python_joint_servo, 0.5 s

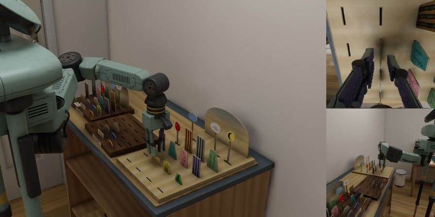R joints -51 105 81 127 73 88 22, 585 -97 88, 0 0 -100, 99 -16 0, 24. Torso joints 618. Base. Camera -196 -957 784, 62 66 -42, 73 -68 1
arm.servo_j([-0.888, 1.827, 1.407, 2.216, 1.267, 1.544, 0.389])
arm.gripper.move(0.024)
torso.move(0.618)
base.move(0.000, 0.000, 0.000)

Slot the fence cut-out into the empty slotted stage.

arm.servo_j([-0.881, 1.779, 1.482, 2.238, 1.349, 1.510, 0.375])
arm.gripper.move(0.000)
